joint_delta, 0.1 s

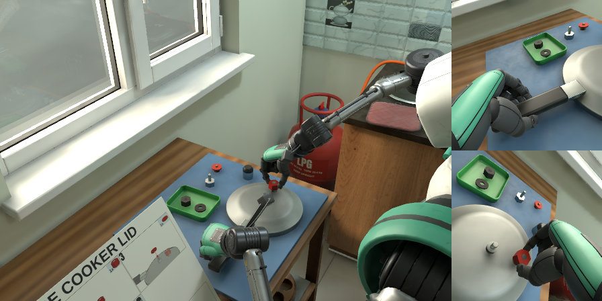R joints 109 45 -112 116 53 -64 82, 516 -103 71, -1 0 -100, 100 3 -1, 11, tips 14 29 124, 16 65 125, 6 45 63, -10 42 56, -22 42 51. L joints 14 40 -17 128 30 -71 53, 476 145 45, 9 -40 -91, -99 -12 -4, 26, tips 14 -25 124, 20 -66 126, 4 -66 125, -12 -66 122, -28 -65 109. Torso joints 229. Base. Camera -1 690 819, 54 -62 -56, -76 -64 -3

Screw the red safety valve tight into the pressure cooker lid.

R477399527449522295765489t503518494i502483495m500500500r500500500l500500500 L499499499498499502500485t501468488i500517495m500508497r500504498l500501500 T501 B500500500
